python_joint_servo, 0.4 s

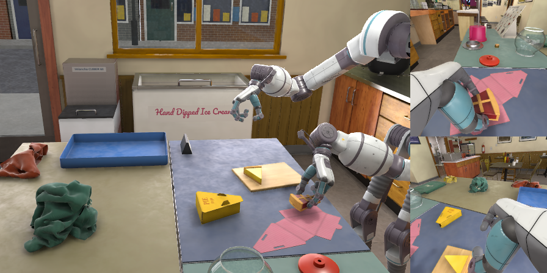R joints 29 48 -11 113 53 -62 50, 682 -289 221, 13 55 -82, 98 -21 1, 25, tips 24 27 133, 25 90 135, 9 54 93. L joints 33 9 -37 99 -28 -101 120, 702 90 55, 53 -8 -84, -15 -99 0, 30, tips 22 -23 153, 22 -91 154, 9 -56 78. Torso joints 540. Base. Camera 1598 901 722, -48 -80 -36, -86 50 3
right.servo_j([0.499, 0.837, -0.191, 1.973, 0.923, -1.080, 0.868])
right.gripper.move(0.025)
right.move_thumb(0.024, 0.027, 0.133)
right.move_index(0.025, 0.090, 0.135)
right.move_middle(0.009, 0.054, 0.093)
left.servo_j([0.580, 0.156, -0.646, 1.736, -0.496, -1.757, 2.093])
left.gripper.move(0.030)
left.move_thumb(0.022, -0.023, 0.153)
left.move_index(0.022, -0.091, 0.154)
left.move_middle(0.009, -0.056, 0.078)
torso.move(0.540)
base.move(0.000, 0.000, 0.000)

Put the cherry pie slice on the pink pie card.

left.servo_j([0.618, 0.097, -0.571, 1.630, -0.575, -1.875, 2.213])
left.gripper.move(0.015)
left.move_thumb(0.022, -0.032, 0.152)
left.move_index(0.023, -0.082, 0.153)
